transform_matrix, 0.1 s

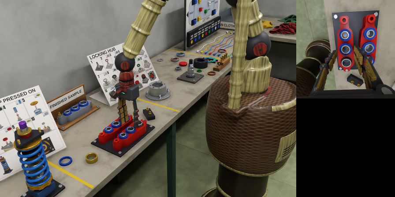R 331 437 99, 0 1 -100, 97 25 0, 54. Base. Camera -576 1043 799, 69 -54 -48, -64 -77 -5
matrix: -0.251 0.968 0.002 0.331 0.968 0.251 0.005 0.437 0.005 0.004 -1.000 0.099; gripper: 0.054
base: 0.000 0.000 0.000

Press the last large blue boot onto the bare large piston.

matrix: -0.251 0.968 0.002 0.333 0.968 0.251 0.004 0.443 0.004 0.003 -1.000 0.102
